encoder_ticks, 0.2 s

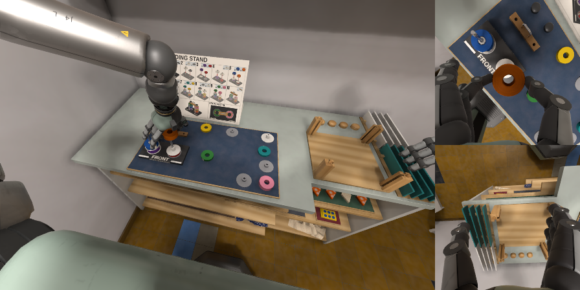R joints -20 129 12 96 -73 35 23, 472 -504 241, 0 0 -100, 0 100 0, 126, tips 0 -75 145, 23 74 147, 0 74 147, -23 74 147. L joints 134 34 -135 121 -69 5 -57, 513 275 157, 23 24 -94, 73 -69 0, 50, tips 0 37 145, 23 -83 143, 0 -31 146, -23 -77 145. Torso joints 673. Base. Head 12 50. Camera 130 15 595, 63 13 -77, 20 -98 0
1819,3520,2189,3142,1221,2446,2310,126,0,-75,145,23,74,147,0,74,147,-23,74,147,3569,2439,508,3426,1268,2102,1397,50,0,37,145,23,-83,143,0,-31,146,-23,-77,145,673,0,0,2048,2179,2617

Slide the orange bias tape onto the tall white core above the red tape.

1819,3519,2189,3142,1222,2445,2311,126,0,-75,145,23,74,147,0,74,147,-23,74,147,3556,2466,522,3422,1248,2088,1365,35,0,25,143,23,-80,144,0,-15,142,-23,-77,145,673,0,0,2048,2178,2617
